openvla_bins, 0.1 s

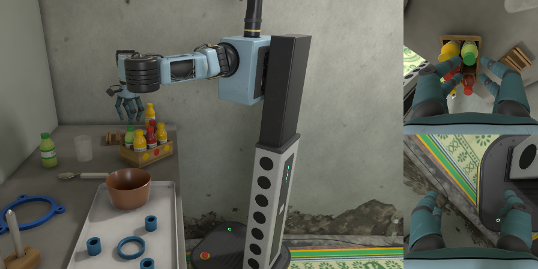R 359 356 1612, 17 96 24, -57 29 -77, 112, tips 19 -66 131, 19 66 131, -19 66 131, -19 -66 131. L -280 -68 1151, -3 92 38, -78 -27 57, 32, tips 18 24 131, 19 -24 131, -19 -24 131, -19 24 131. Base. Camera 1359, 3 -93 -38

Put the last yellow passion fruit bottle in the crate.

128 128 128 128 128 128 255 128 128 128 128 128 128 128 128 128 128 128 128 129 118 142 129 119 124 72 128 128 128 128 128 128 128 128 128 128 128 128 128 128 128
